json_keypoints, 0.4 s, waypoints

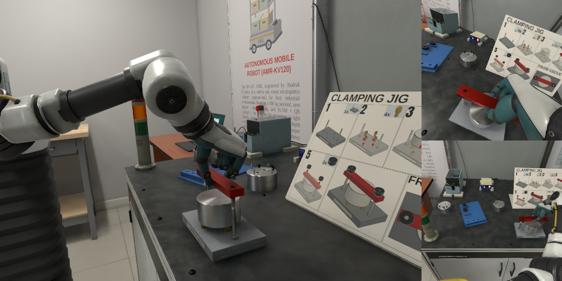R 474 -607 103, 3 34 -94, 100 -8 0, 12, tips 15 28 124, 15 65 125, 7 45 62, -10 43 56, -22 42 51. Base. Camera 221 -1089 282, 44 88 -19, 89 -46 -6
{"arm": {"points": [470.7, -648.4, 216.1, 457.9, -606.0, 103.4, 490.2, -608.5, 103.4], "thumb": [15.1, 27.6, 124.2], "index": [15.0, 65.0, 125.3], "middle": [6.6, 45.0, 62.3], "ring": [-9.9, 42.8, 55.8], "little": [-21.8, 41.9, 50.9]}, "base": [0.0, 0.0, 0.000]}

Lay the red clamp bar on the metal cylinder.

{"arm": {"points": [467.4, -648.6, 207.8, 464.1, -606.4, 95.1, 484.0, -608.1, 95.7], "thumb": [16.9, 44.3, 119.2], "index": [17.9, 47.2, 119.4], "middle": [6.6, 45.0, 63.0], "ring": [-10.0, 43.0, 55.6], "little": [-21.2, 41.3, 50.9]}, "base": [0.1, 0.1, 0.000]}
